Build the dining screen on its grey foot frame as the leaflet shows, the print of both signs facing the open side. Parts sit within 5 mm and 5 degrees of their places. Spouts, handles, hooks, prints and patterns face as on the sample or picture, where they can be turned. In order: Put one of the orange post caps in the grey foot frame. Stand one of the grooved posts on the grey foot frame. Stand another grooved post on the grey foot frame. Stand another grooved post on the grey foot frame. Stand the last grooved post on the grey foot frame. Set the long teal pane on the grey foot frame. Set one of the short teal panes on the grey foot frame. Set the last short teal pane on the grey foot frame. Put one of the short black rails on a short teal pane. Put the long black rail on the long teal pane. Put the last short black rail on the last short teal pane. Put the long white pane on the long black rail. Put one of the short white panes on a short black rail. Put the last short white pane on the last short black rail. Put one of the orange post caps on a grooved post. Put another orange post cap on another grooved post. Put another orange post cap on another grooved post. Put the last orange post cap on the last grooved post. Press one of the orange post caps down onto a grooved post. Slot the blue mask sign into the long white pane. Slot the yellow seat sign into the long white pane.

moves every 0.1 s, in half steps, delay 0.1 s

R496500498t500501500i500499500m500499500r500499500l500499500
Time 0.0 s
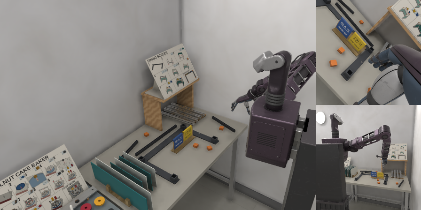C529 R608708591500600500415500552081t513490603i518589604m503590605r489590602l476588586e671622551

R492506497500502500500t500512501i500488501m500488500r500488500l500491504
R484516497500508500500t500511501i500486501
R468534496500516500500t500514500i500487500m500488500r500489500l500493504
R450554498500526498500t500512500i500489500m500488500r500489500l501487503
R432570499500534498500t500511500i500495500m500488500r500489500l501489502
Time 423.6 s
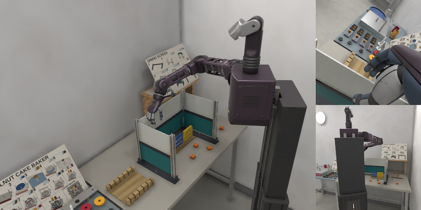C529 R486697563511599489428500431041t513513604i518566605m503566605r490566602l477568591e555637612

R555548538506542500500
R551558536506540500500
R547568535506540500500
R545572533504542500500
R544576531504542502500
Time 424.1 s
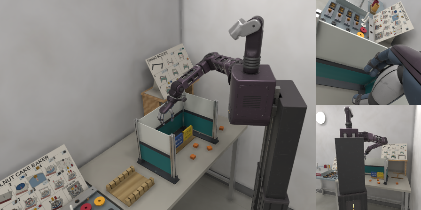C529 R500708574507599490409503459041t513512604i518566605m503566605r490566602l477568591e571638618

R544576529506540502500
R544578525506540500500
R544580521506542500500
R543582517506544502500
R545580513506542502500
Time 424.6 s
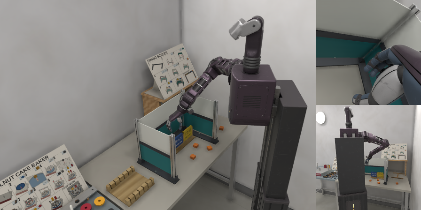C529 R511727581504600492400504493041t513512604i518566605m503566605r490566602l477568591e579646617

R545580507506542502500e515550483
R546580502506542500500
R546582499506542500500
R546582497506542500500
R548584492506542502500
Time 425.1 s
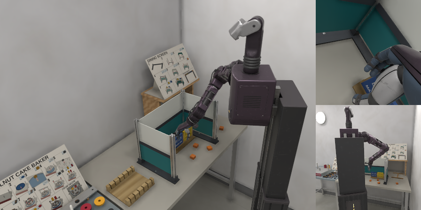C529 R522747583502600495404503529041t513512604i518566605m503566605r490566602l477568591e583659612

R547584490506542502500
R543578491506538500500
R539570491506534500500e505552458
R530552494504526500500
R520534494504518500500
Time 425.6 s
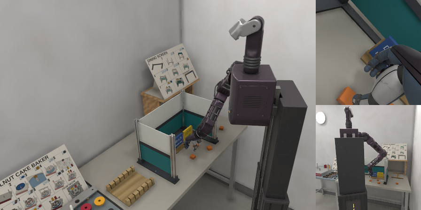C529 R533767581500600499419501559041t513512604i518566605m503566605r490566602l477568591e586675602

R510516497
hold
hold
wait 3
R496500500
hold
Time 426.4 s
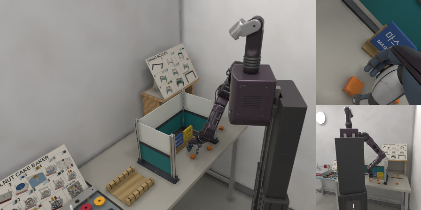C529 R535771581501600501424500565041t513512604i518566605m503566605r490566602l477568591e586678598

hold
R498500498
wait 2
R500510498
R500522496
R500534496500500502500
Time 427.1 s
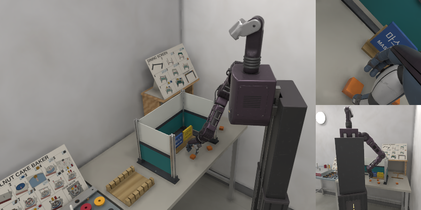C529 R535772581501600501424500565041t513512604i518566605m503566605r490566602l477568591e586679598

R498538496
R500536498
R500528498
R500516498
hold
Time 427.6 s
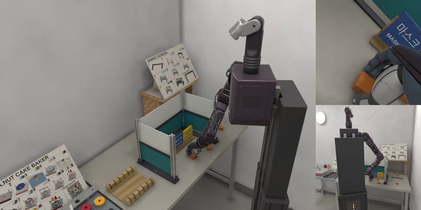C529 R535780581500600500424500565041t513512604i518566605m503566605r490566602l477568591e585684593

hold
hold
Rt500506500i500495500m500496500r500495500l500493500
hold
Ri500495500m500496500r500495500l500494500
Rt500504500i500495500m500496500r500495500l500494500
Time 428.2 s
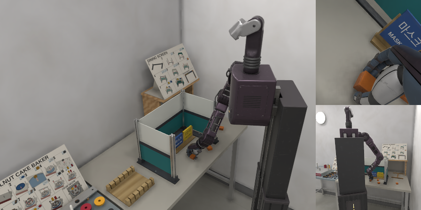C529 R535781581500600500424499565033t513517604i518562605m503563605r490562602l477562591e585684592

Rt500503500i500495500m500496500r500495500l500495500
Rt500503500i500495500m500496500r500495500l500495500
Rt500499500i499500500m500496500r500495500l500495500
Ri500501500m500498500r500495500l500495500
Rt500506499i500497499m500501500r500497500l500499500
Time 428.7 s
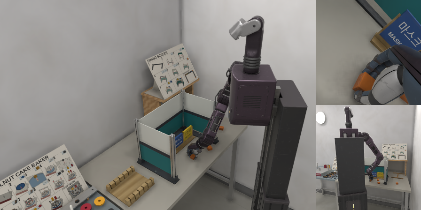C529 R535781581500600500424499565028t513518605i517558605m503558605r490555602l477554591e585684592

Rt500513498i500493499m500500499r500499500
Rt500509498i500495499
Rt501509498i500494499m500497499r500499499
Rm500496499
Rt501510498i499493498
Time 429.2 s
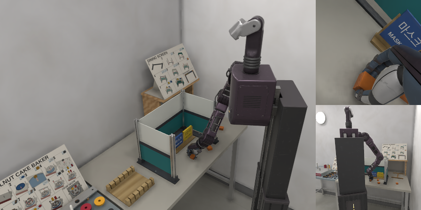C529 R535781581500600501424499565025t513520604i518558605m503559605r490553602l477554591e585684592

hold
Rt501511498i499492498
hold
R500498498m500496499
R500492498t501512497i500492498
R500484498
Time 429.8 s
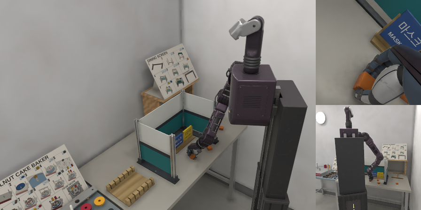C529 R535781581500600500424499565025t513520604i517557605m503558605r490552602l477554591e585684592

R500470498
R500460498498500500500t501513497
R500462500i500491498
R500472500
R500486498
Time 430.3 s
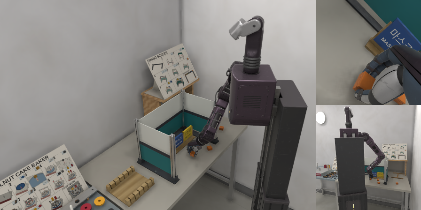C529 R535774581500600500424500565025t513520604i518557605m503558605r490552602l477554591e587680597

Rt501514496
hold
hold
hold
R498488504e495490510
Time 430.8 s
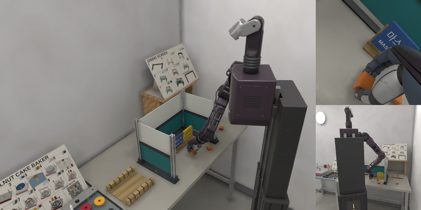C529 R535772581500600500424500565024t513521604i518557605m503558605r490552602l477554591e587679598

R497474512502502500500e496480520
R496450526504502500500
R495430538506500500500
R494412549506500500500
R494404553506500502500
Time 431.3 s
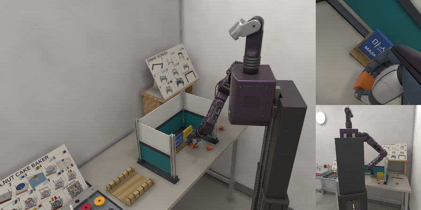C529 R534764586500600502424499566024t513521604i518557605m503558605r490552602l477554591e587673603

R494400555508502501500
R494400559508502501500
R496402558508502499500
R497404560506500500500
R499406562506500500500
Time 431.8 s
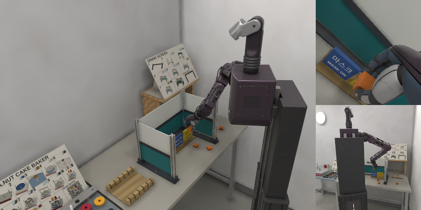C529 R533737602499600508425494566024t513521604i518557605m503558605r490552602l477554591e592654615

R499406566508502501500
R503406570508502501500
R505410572508502501500
R504414578506500500500
R502420582506500500500
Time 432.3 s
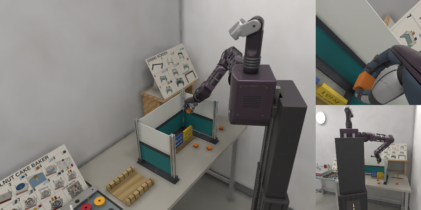C529 R534715619499599514426489566024t513521604i518557605m503558605r490552602l477554591e598632620

R497430589508502499500
R491438595508502501500
R484452600508502501500
R478460604508502501500
R473472596508500501500
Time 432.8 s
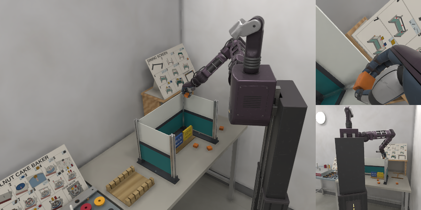C529 R533701640499598519426486566024t513521604i518557605m503558605r490552602l477554591e602617619

R472482586508500501500
R479490564
R485494541504502500500
R493496519
hold
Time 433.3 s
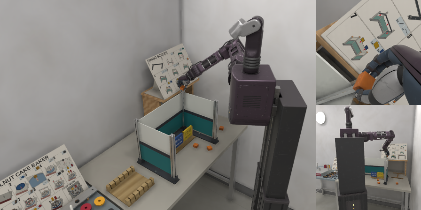C529 R528696660499597524427483566024t513521604i518557605m503558605r490552602l477554591e600620619

hold
R500500496
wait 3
R500504498
R502508498
R502512500500498502500
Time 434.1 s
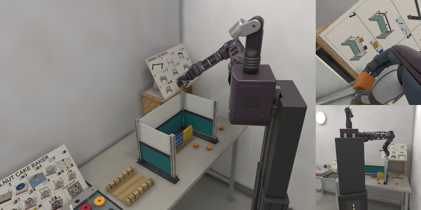C529 R528697660499597524427482566024t513521604i518557605m503558605r490552602l477554591e600621620

R502512500
R502510500i499490497r500499500
R502506500
R500502502
R498500504
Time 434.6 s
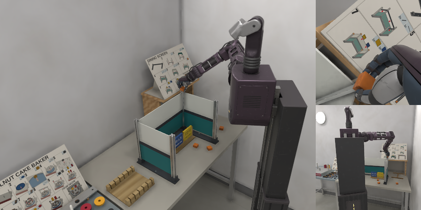C529 R528699661497597524427482565024t513521604i517557605m503558605r489552602l477554591e600622620

R498500506498500500500
R500502506490500499500
R500504506482500497500
R498504504478500498500
R498504504476500498500
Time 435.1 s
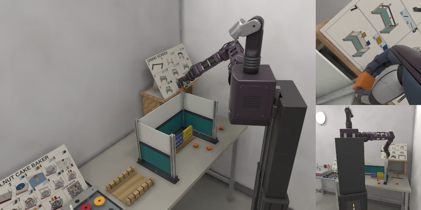C529 R528700662498598518427486566024t513521604i517557605m503558605r489552602l477554591e599623620

R498508502478500500500
R500512500480500500500
R500512498486500499500
hold
hold
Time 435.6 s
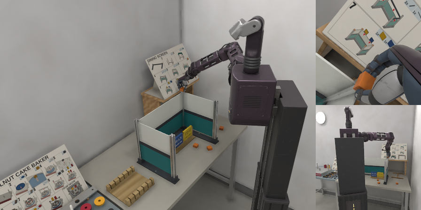C529 R528701663499600501426498568024t513521604i517557605m503558604r489552602l477554591e598625620

hold
R498500498500500500500
hold
hold
hold
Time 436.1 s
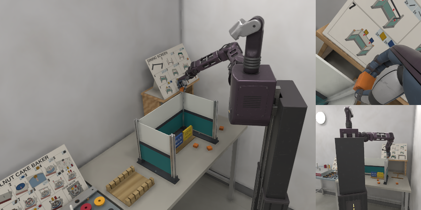C529 R528701663498600500426499568024t513520604i517557605m503558604r489552602l477554591e598625620

hold
R500498496
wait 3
Rt500513497i500491498m500497500
Rt500506499i500496499m500498500
Rt500499500i500501500m500500499
Rt500498500i500502500m500502500r500503500l500503500
Rt500496500i500504500m500504500r500505500l500505500
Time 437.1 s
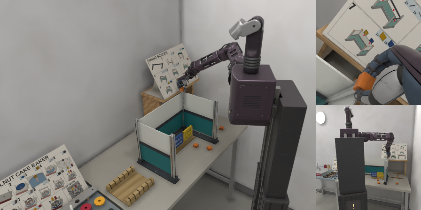C529 R527701663498600500426499568027t513519604i517558605m503559605r489552602l477554591e598625620

Rt500494500i500507500m500507500r500510500l500511500
Rt500495500i500505500m500505500r500510500
Rr500509500l500507500
Rt500499500
hold
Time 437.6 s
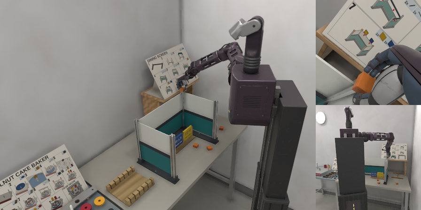C529 R527701663498600500426499568039t513513604i517565605m503565605r489564602l476566592e598625620

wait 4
R500500496500500498500
hold
hold
R500498496
R502492494
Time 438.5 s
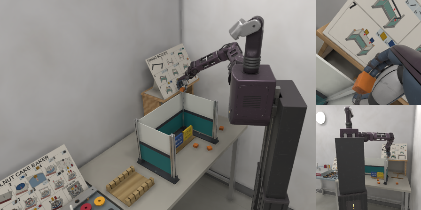C529 R528701663499600500426499568039t513513604i517565605m503565605r489566602l476567592e598625620

R504484494
R513470487500498500500
R520464478
R528476474500496500500
R528498472
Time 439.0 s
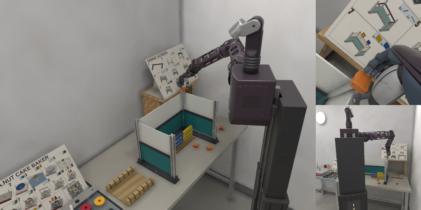C529 R530696661499600500426499567039t513513604i517565605m503565605r489566602l476567592e600619619

R519514481
R505520492
R498522496
R498526496m500501501
R498530498i501501500
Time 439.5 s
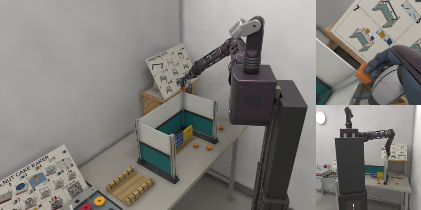C529 R533698658498600501425498566038t513513604i517564605m503564604r489566602l476567592e601616619

R498536498
R498540498i501502501m501503502
R496542498i500503501
R498538498m500504502
Ri500504502m500505503
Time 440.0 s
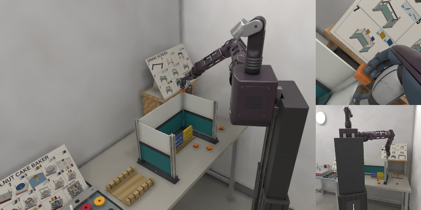C529 R532699658496600502425496566037t513513604i518563604m504562604r489566602l476567592e601618619

Ri500505502m500506503
hold
Ri500505502m500506503
Ri500505502m500506503
hold
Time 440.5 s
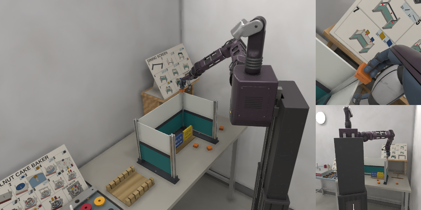C529 R532699658496600503425495566040t513513604i518565605m503565605r489566602l476567592e601619619

hold
hold
Rm500501502
Ri500499500m500500502
hold
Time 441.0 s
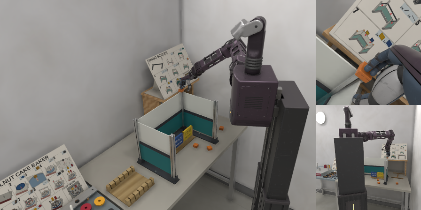C529 R532699658495600503425494566043t513513604i518568606m503568605r489566602l476567592e601619619

R504536496i500499500m500499502
R504526496i500499500
R504512496i500499500m500499502
R502498496i500499500
R502494494
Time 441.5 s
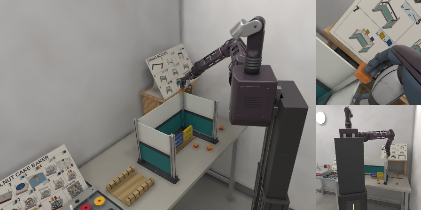C529 R533698659497600502425497566040t513513604i518566606m503565606r489566602l476567592e601618619

R501502490
R501514488
R501524492
R502530494m500501500
R500538498
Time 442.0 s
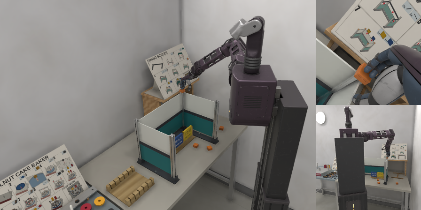C529 R533698658498600501425497566039t513513604i518565606m503563605r489566602l476567592e601617619

R500542498m500503501
R500546498m500504501
R502548498
R502548498m500505502
Rm500505502
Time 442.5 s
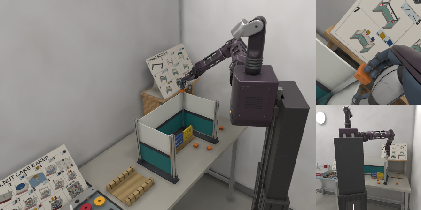C529 R532699658495600503425494566039t513513604i518566605m503563604r489566602l476567592e601619619

hold
Ri500499501m500506503
hold
R504546496i500500501m500507503r500501500l500501500
R504536496m500508503
R504520496
R507490489m500508503
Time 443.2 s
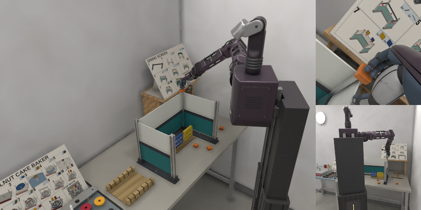C529 R532699658495600503425494566039t513513604i518566605m503564604r489566602l476567592e601619619

R510458479493500490500
R524440452493498492500
R542436419493498492500m500497499
R554448398493498492500m500495498
R556456395493498492500m500495498
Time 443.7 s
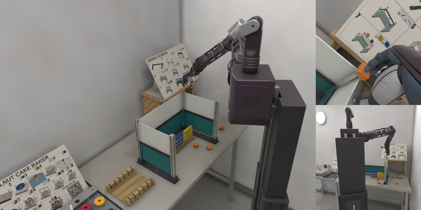C529 R537690651501600499424502565043t513513604i518566606m503571607r489567602l476568592e605605616

R550478396492500495500
R544502394492502495500
R528538400492504495500
R513568413494508496500
R495594428496510498500
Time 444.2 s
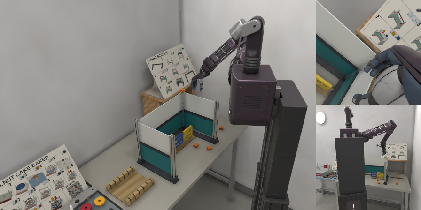C529 R549687626505600493425508566041t513513604i518566606m503567605r489567602l476568592e615597610

R486604443498512500500
R487610455500512500500
R491612461500514500500
R501612464502516500500
R509612465502518500500
